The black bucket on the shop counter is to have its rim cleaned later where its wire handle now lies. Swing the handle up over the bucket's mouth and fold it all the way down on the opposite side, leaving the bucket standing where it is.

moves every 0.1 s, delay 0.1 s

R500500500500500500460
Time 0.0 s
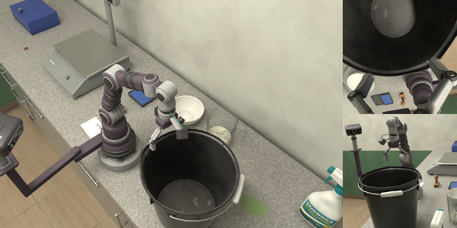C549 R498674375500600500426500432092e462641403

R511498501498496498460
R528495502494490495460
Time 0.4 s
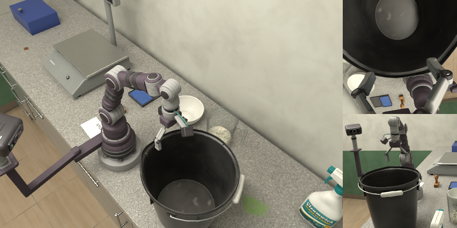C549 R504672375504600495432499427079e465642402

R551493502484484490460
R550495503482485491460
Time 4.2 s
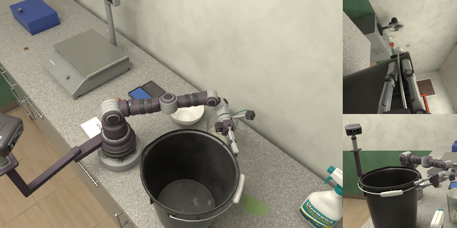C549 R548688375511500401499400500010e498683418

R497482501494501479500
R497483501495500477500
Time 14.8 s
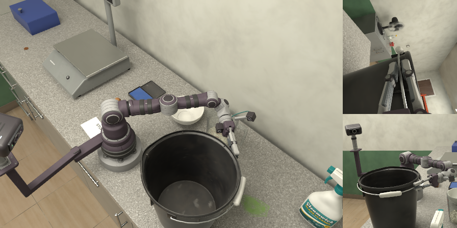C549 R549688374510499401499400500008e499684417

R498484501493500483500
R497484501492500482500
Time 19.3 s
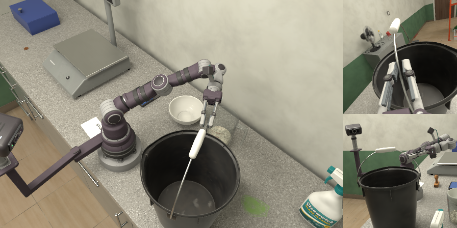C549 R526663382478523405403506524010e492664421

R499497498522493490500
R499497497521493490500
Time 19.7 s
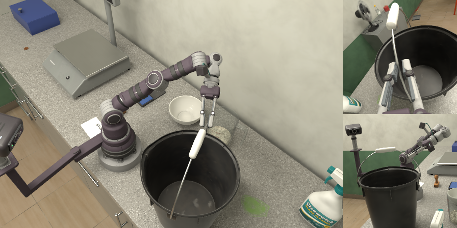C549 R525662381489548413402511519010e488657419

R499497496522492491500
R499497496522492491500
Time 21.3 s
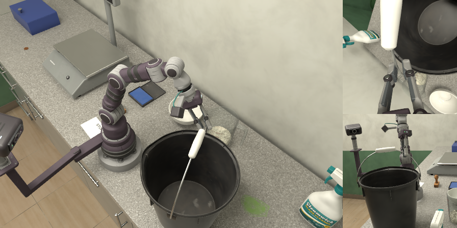C549 R522659376548585479412548495010e461641405

R487500506495501489500
R484501508494505489500
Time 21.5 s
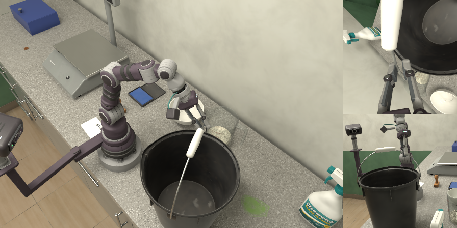C549 R521658376554582478416553492010e456639408

R482502509492509489500
R480503509491513490500
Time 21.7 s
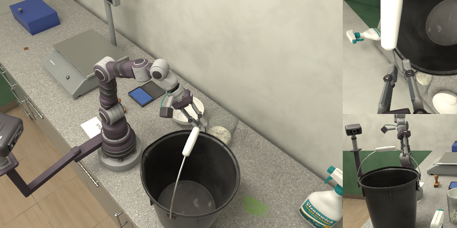C549 R518659378558577474419558493010e451639414

R479505509490517490500
R478507509490520491500
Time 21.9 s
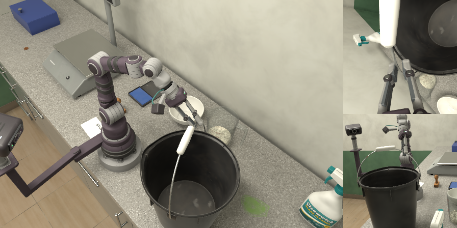C549 R515659379561572466423563495010e446640420

R478508509491521492505e481514539
R479509509492522492500
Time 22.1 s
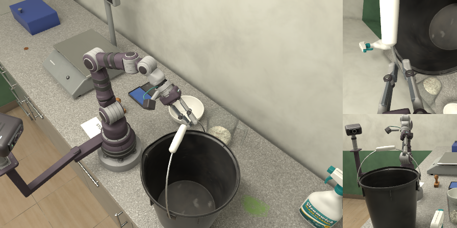C549 R512660381560566455426567500010e442642426

R481509509493522492512
R482511509493522492500
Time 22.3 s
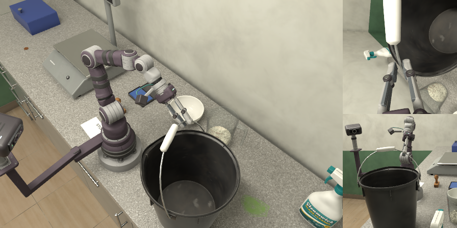C549 R508661382557561445430571506017e440645432

R483512508494522491513
R483514507494522490500
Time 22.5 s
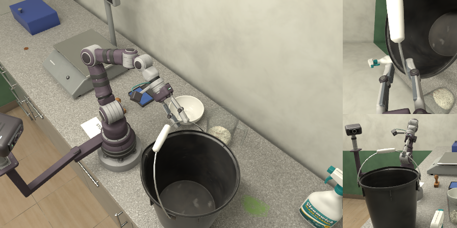C549 R506663383553557438433574510022e439646434

R485514506495521490500
R489511504496515492500
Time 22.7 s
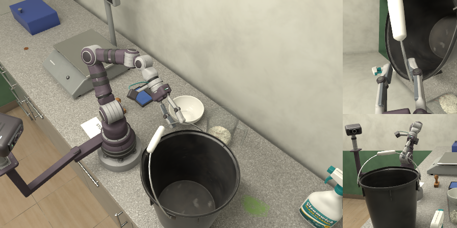C549 R502666385547551428441579517034e438650440

hold
hold
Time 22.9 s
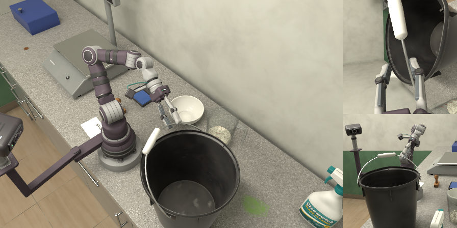C549 R501667386542547422446582520034e438652442

hold
hold
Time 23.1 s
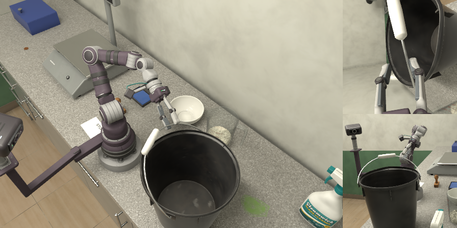C549 R500668386542546422447582520034e438652442

R496507502500506496505
R492513503499512492513
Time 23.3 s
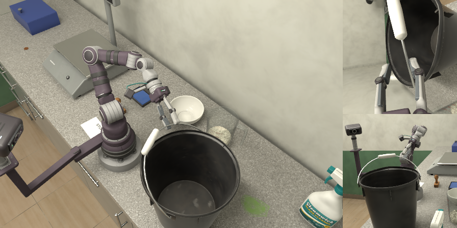C549 R500668386541546421448583521034e438652442

R489518503498516489500
R490518502499516489517
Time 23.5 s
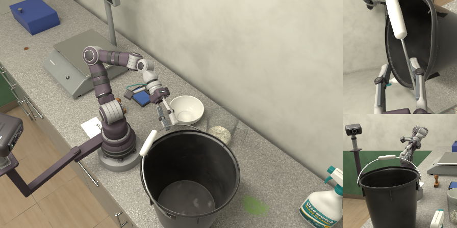C549 R498671386537543417455586525041e438654444

R492518501500514490500
R494517500501512492500
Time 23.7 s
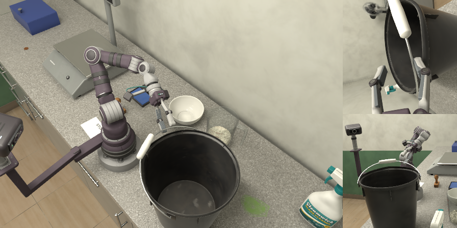C549 R497673387533541415461588527052e438655445

R495517500501510493500
R495517500502509493500
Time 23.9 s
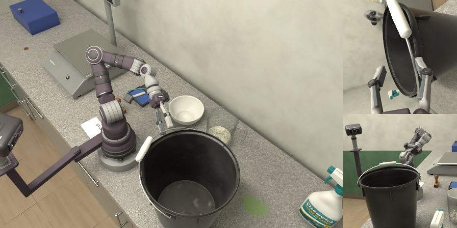C549 R496677387528540413468590530052e439656446

R496517500502509493500
R496517500503508494500
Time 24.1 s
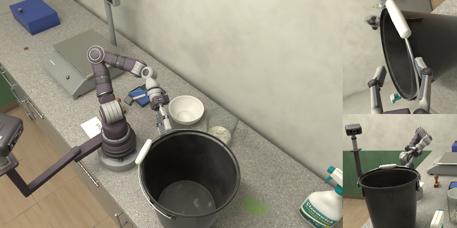C549 R496679387526539412472591532052e440656446

R498518500503507495500
R498517500503505496500
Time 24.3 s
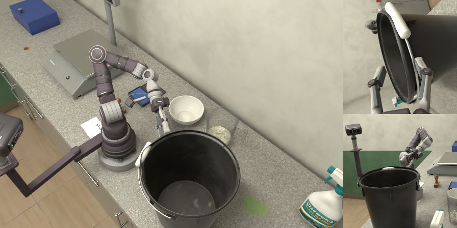C549 R495682387523540411477591535052e441656447

R499512500
hold
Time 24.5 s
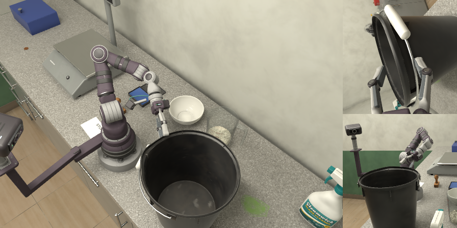C549 R495685386522541411481591537052e442656447

R500502500
hold
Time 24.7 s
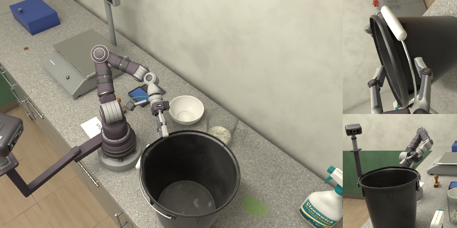C549 R495686386522541411481591537052e442656447

hold
R498498505500500500508
R496495510500500500522
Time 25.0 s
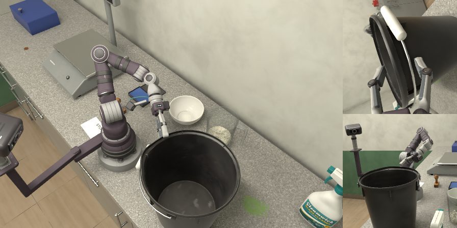C549 R495685387522541411481591537052e442656447

R493489518
R491483523500500500534
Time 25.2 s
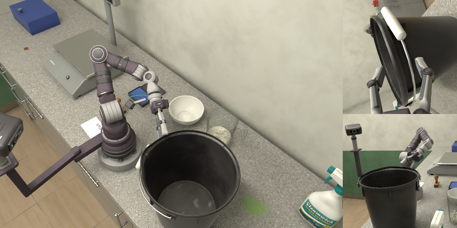C549 R494684389522541411481591537061e440657447

R491475525
R492467523500500500523
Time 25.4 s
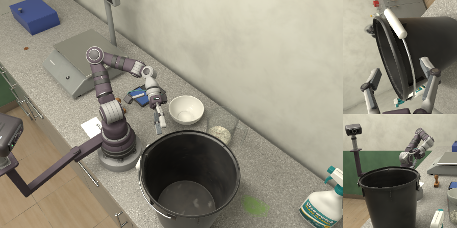C549 R492681393522541411481591537077e436658447

R493462518
R495461512
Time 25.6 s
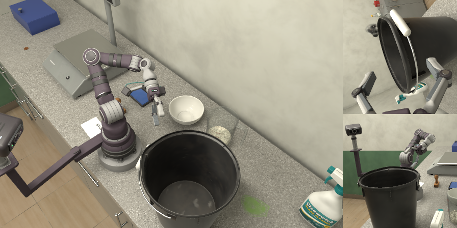C549 R491675397522541412481591537091e435660447

R497472507
R499484503
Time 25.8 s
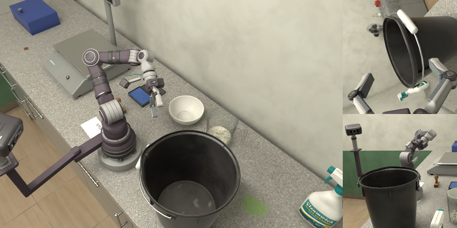C549 R490670398522541412481591538091e435660448

hold
hold
